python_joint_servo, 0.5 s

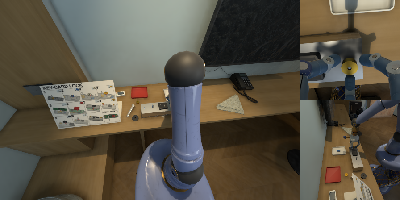R joints -18 25 -36 116 20 45 95, 453 -86 83, 0 0 -100, -58 -82 0, 35, tips 0 -26 146, 22 13 146, -22 13 147. Torso joints 433. Camera 16 142 701, 62 -8 -78, -12 -99 0
arm.servo_j([-0.315, 0.429, -0.631, 2.027, 0.349, 0.787, 1.666])
arm.gripper.move(0.035)
arm.move_thumb(0.000, -0.026, 0.146)
arm.move_index(0.022, 0.013, 0.146)
arm.move_middle(-0.022, 0.013, 0.147)
torso.move(0.433)

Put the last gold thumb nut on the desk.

arm.servo_j([-0.444, 0.477, -0.794, 2.031, 0.463, 0.811, 2.286])
arm.gripper.move(0.024)
arm.move_thumb(0.000, -0.020, 0.147)
arm.move_index(0.017, 0.010, 0.147)
arm.move_middle(-0.017, 0.010, 0.147)
